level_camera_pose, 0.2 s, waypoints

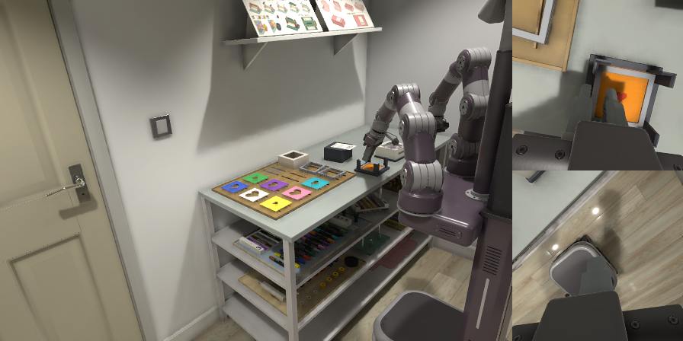R 774 531 1485, -3 99 10, 98 1 21, 0. L 483 565 1481, -23 94 24, 71 -1 70, 18. Base. Camera 1445, -3 37 93, 100 8 0
R694633621497599510598501521000 L621641620477594524571499570018 B500500500

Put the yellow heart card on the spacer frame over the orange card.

L615638617477594524571499570018
